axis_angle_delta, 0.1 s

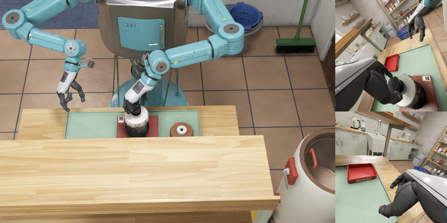R 504 -230 138, 29 31 -91, 72 -69 0, 37, tips 15 11 124, 15 83 125, 6 44 74. L 539 18 194, 0 0 -100, -69 72 0, 31, tips 15 -15 124, 15 -79 125, 7 -43 74. Base. Camera 1506 192 1572, -57 -3 -82, -7 100 1

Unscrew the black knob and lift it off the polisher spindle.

right position: 0.0 0.0 0.0; gripper: 3.8; thumb: -0.1 0.0 0.0; index: 0.0 0.0 0.0; middle: 0.0 0.0 0.1
left position: 0.1 0.0 0.0; rotation: 0.00 0.00 -1.00 22.5; gripper: 3.1; thumb: 0.0 0.0 0.0; index: 0.0 0.0 0.0; middle: -0.1 0.0 0.0
base: 0.0 0.0 0.0
